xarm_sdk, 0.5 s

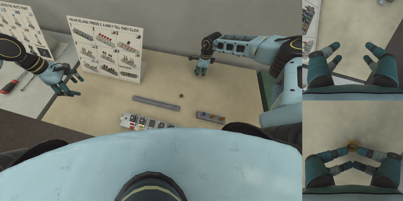R 529 -375 15, -6 -15 -99, 93 -37 0, 14, tips 19 -15 109, 19 15 109, -19 7 108, -19 -7 108. L 388 321 166, 0 -22 -98, -100 2 0, 58, tips 19 37 131, 19 -37 131, -19 -36 131, -19 37 131. Base. Camera 112 -5 572, 39 -4 -92, -9 -100 0
right.set_servo_cartesian([529.4, -375.2, 14.9, -180.0, 9.1, 68.5])
right.set_gripper_position(107)
right.move_thumb(18.6, -15.0, 109.0)
right.move_index(18.6, 15.2, 108.5)
right.move_middle(-18.6, 6.5, 108.0)
right.move_ring(-18.6, -6.6, 108.0)
left.set_servo_cartesian([388.1, 320.7, 165.5, -179.8, -12.5, -91.3])
left.set_gripper_position(439)
left.move_thumb(18.6, 37.1, 131.2)
left.move_index(18.6, -36.8, 131.3)
left.move_middle(-18.6, -36.3, 130.8)
left.move_ring(-18.6, 36.8, 131.0)
base.move(0.0, 0.0, 0.0)

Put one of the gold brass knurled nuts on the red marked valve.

right.set_servo_cartesian([515.7, -328.1, 52.6, -180.1, 9.1, 77.9])
right.set_gripper_position(0)
right.move_thumb(18.6, -13.5, 107.5)
right.move_index(18.6, 11.5, 106.5)
right.move_middle(-18.6, 4.6, 107.0)
right.move_ring(-18.6, -5.4, 106.9)
left.set_gripper_position(442)
left.move_thumb(18.6, 36.7, 131.1)
left.move_index(18.6, -36.6, 131.3)
left.move_middle(-18.6, -36.2, 130.7)
left.move_ring(-18.6, 37.1, 131.1)
base.move(-0.1, 0.2, 0.0)
